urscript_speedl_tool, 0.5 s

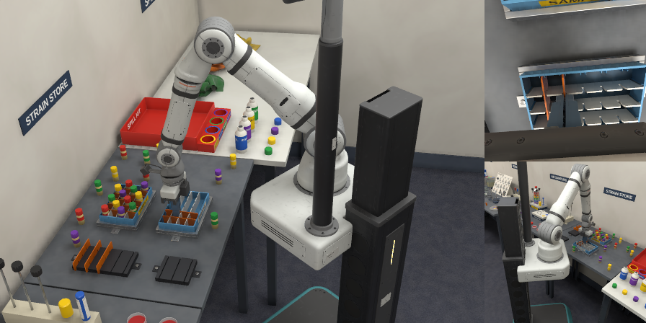R -248 1148 1394, -1 100 1, 22 -1 98, 1. Base. Camera 1190, -2 57 82, 100 4 0

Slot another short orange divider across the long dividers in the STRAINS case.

speedl(in_tool([0.000, 0.000, 0.003, 0.00, 0.00, 0.00]), a=5)
rq_move(209)
set_base([0.000, 0.000, 0.000])
